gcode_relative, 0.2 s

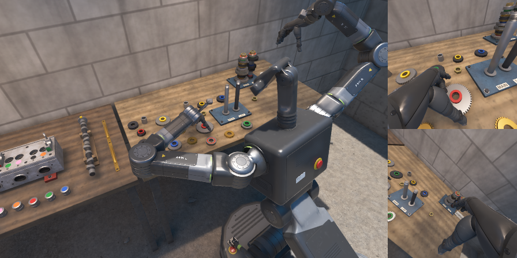R 369 -344 381, 0 0 -100, 100 0 0, 96, tips 15 -12 123, 21 106 124, 4 106 125, -13 107 122, -28 104 102. L 496 60 46, -8 -49 -87, -99 17 0, 72, tips 15 12 123, 15 -106 124, 6 -43 74, -10 -40 66, -21 -39 60. Base. Camera -253 606 842, 62 -40 -67, -58 -81 -5

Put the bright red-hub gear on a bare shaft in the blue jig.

T2 G91 G1 X0.0 Y-0.9 Z-19.0
